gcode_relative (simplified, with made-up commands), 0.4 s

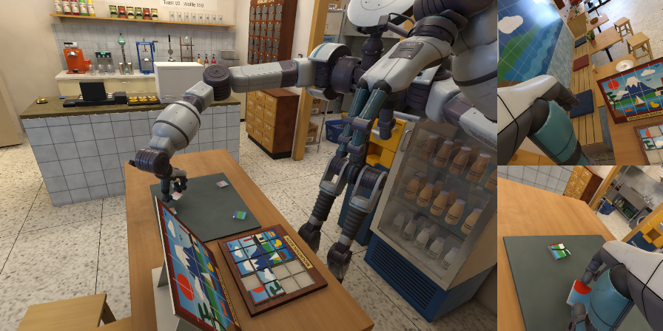R 713 -360 45, 0 -2 -100, -93 -38 0, 22, tips 24 28 134, 25 87 135, 9 55 80. L 648 304 505, 0 0 -100, -100 0 0, 119, tips 22 14 152, 30 -130 154, 6 -130 154. Base. Camera 1091 474 666, -60 -65 -47, -75 66 5

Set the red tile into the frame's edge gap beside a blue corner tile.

T1 G91 G1 X-16.4 Y108.1 Z1.0 A-0.1 B-0.5 C-28.7 S7.3
